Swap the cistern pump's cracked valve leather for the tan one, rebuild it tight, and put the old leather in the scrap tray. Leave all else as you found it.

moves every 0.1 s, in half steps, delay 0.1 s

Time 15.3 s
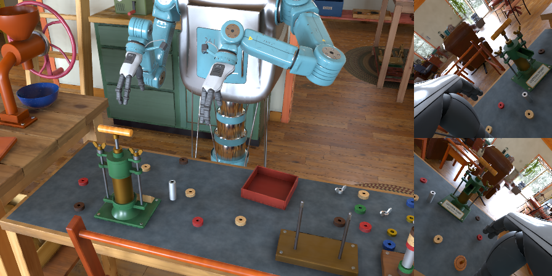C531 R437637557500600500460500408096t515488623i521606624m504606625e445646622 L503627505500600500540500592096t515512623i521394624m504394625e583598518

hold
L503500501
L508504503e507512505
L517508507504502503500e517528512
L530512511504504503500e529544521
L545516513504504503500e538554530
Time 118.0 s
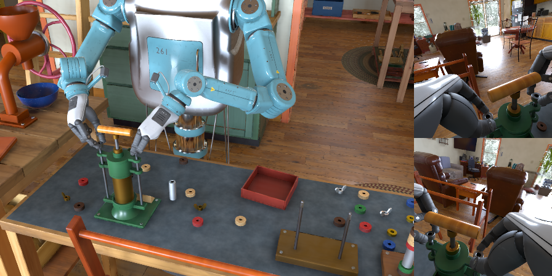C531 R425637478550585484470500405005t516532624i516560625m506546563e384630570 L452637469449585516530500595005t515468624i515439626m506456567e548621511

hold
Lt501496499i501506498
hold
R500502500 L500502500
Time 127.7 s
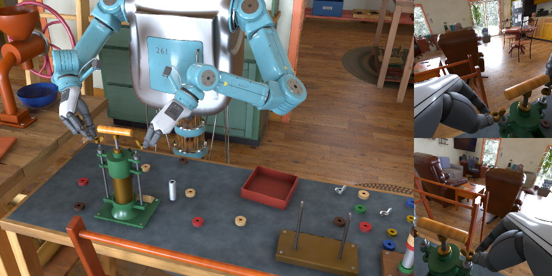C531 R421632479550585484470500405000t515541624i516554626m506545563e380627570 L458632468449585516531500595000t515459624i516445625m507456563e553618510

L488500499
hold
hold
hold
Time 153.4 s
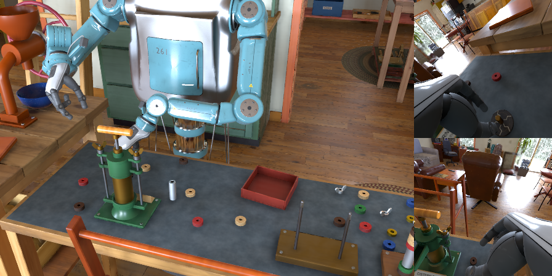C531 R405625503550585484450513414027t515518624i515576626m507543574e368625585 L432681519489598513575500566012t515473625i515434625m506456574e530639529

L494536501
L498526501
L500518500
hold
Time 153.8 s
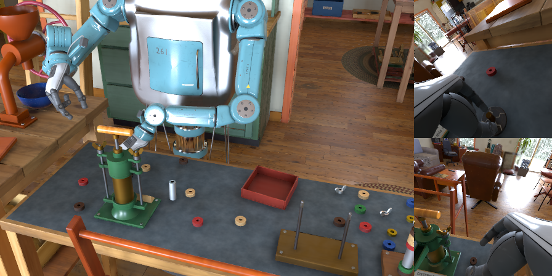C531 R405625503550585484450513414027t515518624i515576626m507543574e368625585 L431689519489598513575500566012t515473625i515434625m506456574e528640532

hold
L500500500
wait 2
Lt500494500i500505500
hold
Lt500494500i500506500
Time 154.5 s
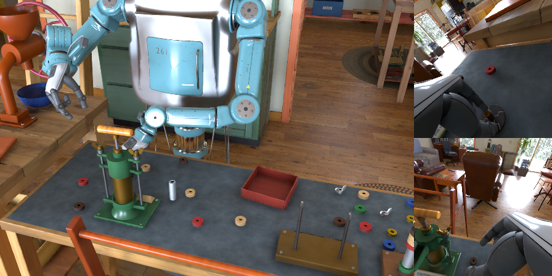C531 R405625503550585484450513414027t515518624i515576626m507543574e368625585 L431690519489598513575500566011t515472625i515434626m506456574e528640532

Lt500494500i500506500
Lt500495500i501506500
Lt500495500i501506500
Lt500498499i500503499
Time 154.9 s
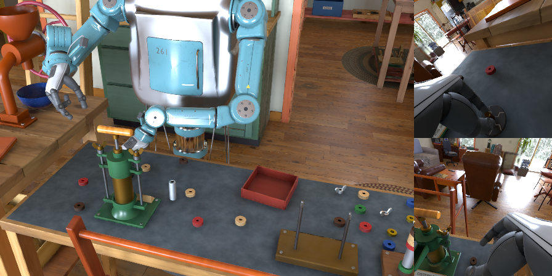C531 R405625503550585484450513414027t515518624i515576626m507543574e368625585 L431690519489598513575500566001t515465625i516441626m506456574e528640532

Lt501494498i501506498m500500499
Lt501490496i502510496m500500497
Lt501488496i502511496
Lm500500497
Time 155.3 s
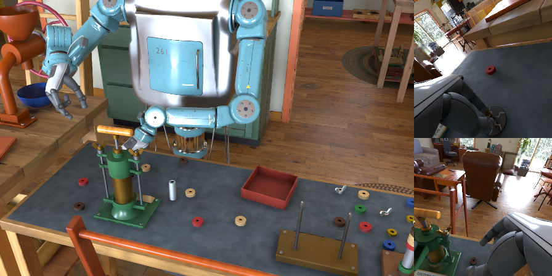C531 R405625503550585484450513414027t515518624i515576626m507543574e368625585 L431690519489598513575500566000t515464625i516443626m506456573e528640532

Lm500500497
Lt501492498i501507498m500500497
Lt500495499i500505499m500500497
Lm500500497
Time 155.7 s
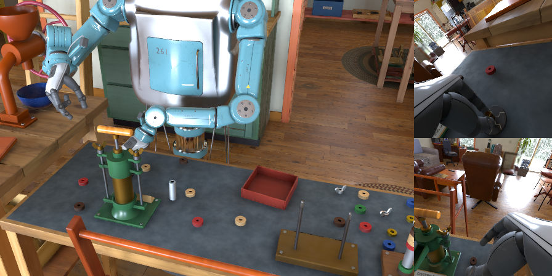C531 R405625503550585484450513414027t515518624i515576626m507543574e368625585 L431690519489598513575500566000t515463624i516443626m506456569e528640532

L500498500i501505498
L500490500
L500480500e501494488
L500464500
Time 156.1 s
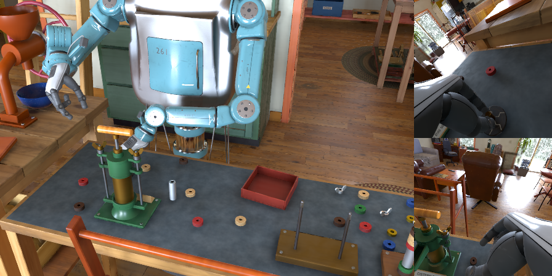C531 R405625503550585484450513414027t515518624i515576626m507543574e368625585 L431688519488598513575500566000t515464625i516443625m506456566e528640531

L502452499
L513450498500496500500
L529456495500488500500
L551470490500480500500
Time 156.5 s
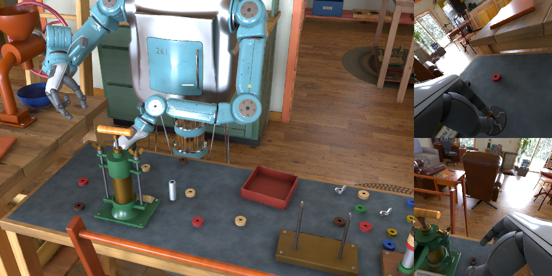C531 R405625503550585484450513414027t515518624i515576626m507543574e368625585 L433679519488598513574500568000t515464625i516443625m506456566e529639529

L570482487500472500500
L585492486500466500500t501494498e565508519
L590496488499464498500t502493498i501507498e569504521
L593498484501464497500t502492498i501508498m500499499e568502524
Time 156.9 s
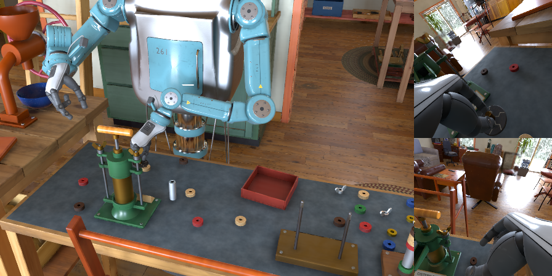C531 R405625503550585484450513414027t515518624i515576626m507543574e368625585 L448676515485598510558501582000t515464625i516443625m506456566e540640531

L593498484502462499500t501491497i501509497m500499498e565500527
L593498484500462500500t500490497i501510497e566498529
L593498484499464498500t501489496i502511496m500500498e564494528
L591498485499464498500t500489496m500500498e561490527
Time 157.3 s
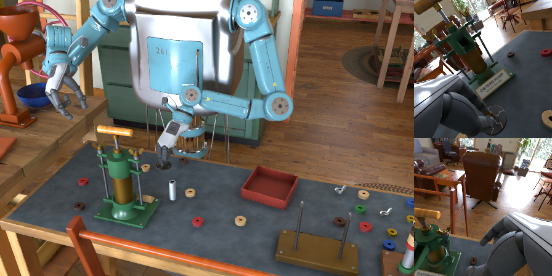C531 R405625503550585484450513414027t515518624i515576626m507543574e368625585 L469675511483598506531500595000t516463624i516443626m506455564e558640538

L591498485500462500500e561486527
L594500486500462500500e559484528
L594500486499464498500t500491497i501509497e558480527
R500500500 L591498485499464498500t500492497e555476524
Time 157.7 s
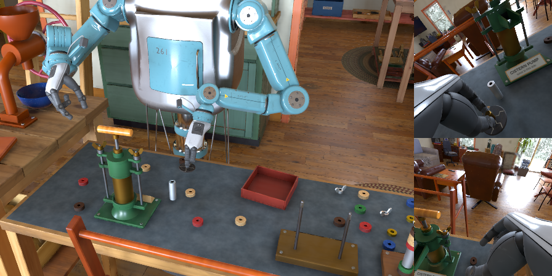C531 R405625503550585484450513414027t515518624i515576626m507543574e368625585 L486675508482598501508500600000t516463624i516443625m507455563e568637542

L591496485500462500500t500493498i501507498e554472522
L593498484502462499500t500495499i501505499m500500501
L593500484501464497500m500500502
L591498485499464498500m500501503
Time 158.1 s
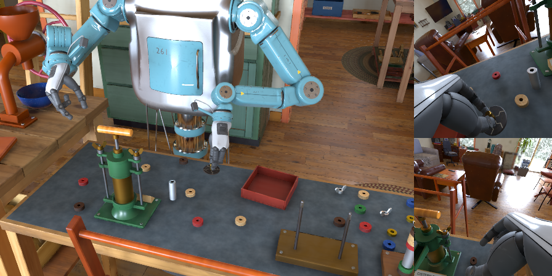C531 R405625503550585484450513414027t515518624i515576626m507543574e368625585 L506674504482598497481500598000t516463624i516443626m507455563e580631547

L591498485499462498500
L591498485500462500500e546456511
L593498484500462500500e546450506
L593496484499464498500
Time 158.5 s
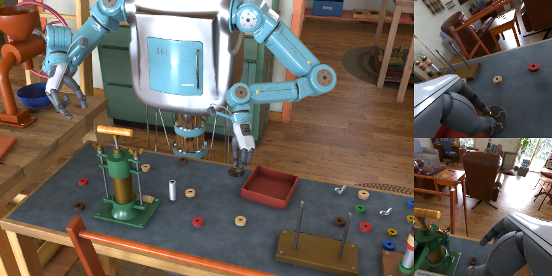C531 R405625503550585484450513414027t515518624i515576626m507543574e368625585 L528674500484598492452500588000t516463625i516443626m507456566e592620550

L591496485499464498500
L588498487500464500500
L580498486500468500500
L562498489502476499500
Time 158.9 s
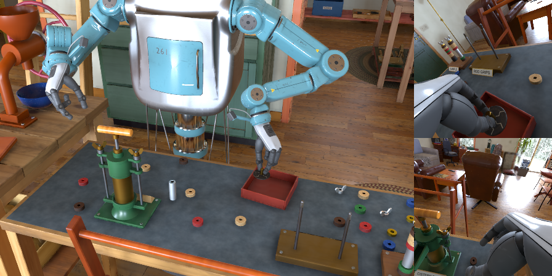C531 R405625503550585484450513414027t515518624i515576626m507543574e368625585 L546673497487598488432500573000t516463625i516443626m507456566e600610552

L539498494501484497500
L519500497499490498500
hold
hold
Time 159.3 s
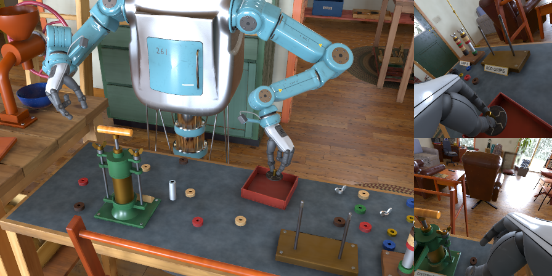C531 R405625503550585484450513414027t515518624i515576626m507543574e368625585 L551673496488598487426500567000t516463625i516443626m507456566e601607552

L500500500
hold
L499504503
L497514504
L495528507e494516505
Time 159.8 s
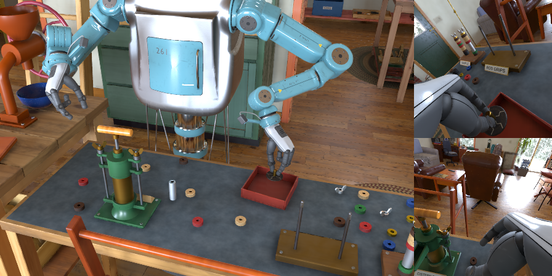C531 R405625503550585484450513414027t515518624i515576626m507543574e368625585 L551673496488598487426500567000t516463625i516443626m507456566e601608552

L491540509
L489546510
L491548509
L495542507
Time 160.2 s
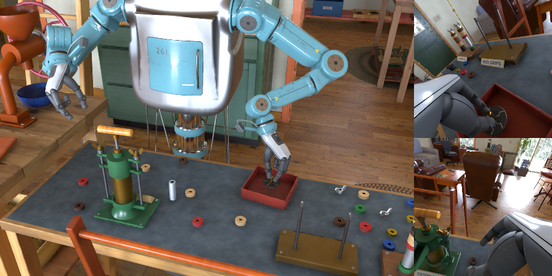C531 R405625503550585484450513414027t515518624i515576626m507543574e368625585 L549683498489598487426500567000t516463625i516443626m507456566e597615555

L496532504
L499522503
L500516500
L500510500
